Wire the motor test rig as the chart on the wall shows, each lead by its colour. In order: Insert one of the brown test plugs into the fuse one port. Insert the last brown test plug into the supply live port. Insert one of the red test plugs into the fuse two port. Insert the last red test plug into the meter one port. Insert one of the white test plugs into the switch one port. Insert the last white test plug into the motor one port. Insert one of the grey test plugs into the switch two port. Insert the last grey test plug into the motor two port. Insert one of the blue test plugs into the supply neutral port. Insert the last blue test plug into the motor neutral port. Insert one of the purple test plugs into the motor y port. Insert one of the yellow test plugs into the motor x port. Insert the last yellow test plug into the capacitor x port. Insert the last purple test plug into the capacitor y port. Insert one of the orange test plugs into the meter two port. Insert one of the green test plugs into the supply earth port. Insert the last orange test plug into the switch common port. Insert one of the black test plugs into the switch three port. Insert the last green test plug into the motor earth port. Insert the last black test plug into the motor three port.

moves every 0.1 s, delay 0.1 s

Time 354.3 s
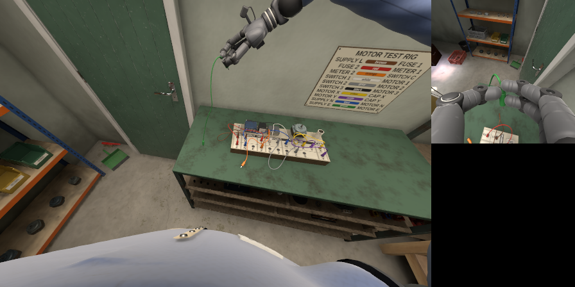C552 R507564401424565502502500600002t500486658i515505660m485514661e651529322

hold
hold
hold
hold
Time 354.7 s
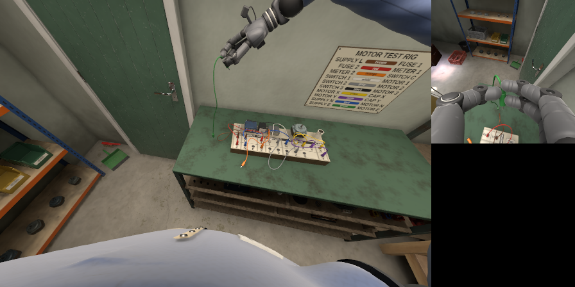C552 R507564401424565502502500600001t500486658i515505660m485514661e651529322

hold
hold
hold
hold
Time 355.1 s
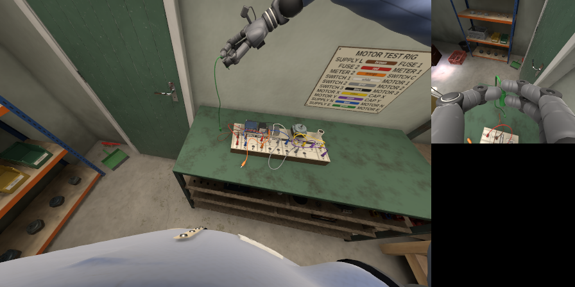C552 R507564401424565502502500600001t500486658i515505660m485514661e651529322

hold
hold
hold
hold
